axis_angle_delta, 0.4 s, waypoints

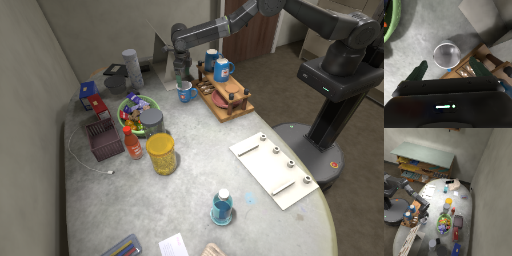R 740 -316 137, 0 0 -100, -67 -74 0, 106. Base. Camera 1053 553 748, -25 -64 -73, -91 41 -5

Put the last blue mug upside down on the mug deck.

position: 0.3 0.2 -6.4; rotation: 0.05 0.05 1.00 2.2
